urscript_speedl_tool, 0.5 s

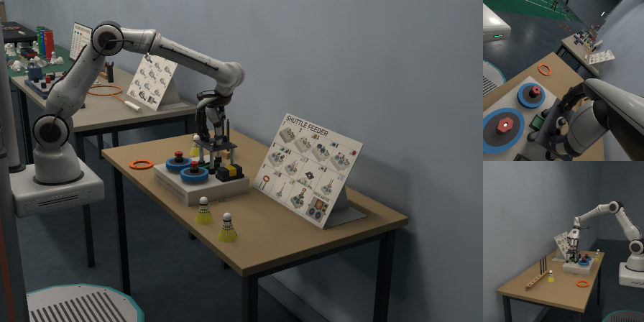R -112 692 2128, 7 100 3, -53 1 85, 77, tips 22 17 177, 34 113 178, 9 116 178, -14 61 79, -31 60 72. Base. Camera 875, 0 35 94, 100 0 0

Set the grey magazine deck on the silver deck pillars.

speedl(in_tool([-0.001, 0.001, 0.000, 0.00, 0.00, 0.00]), a=5)
rq_move(76)
set_thumb([0.000, -0.025, 0.000])
set_index([0.000, 0.031, 0.000])
set_middle([-0.002, 0.026, 0.001])
set_ring([0.000, -0.005, 0.011])
set_little([0.000, -0.005, 0.007])
set_base([0.000, 0.000, 0.000])
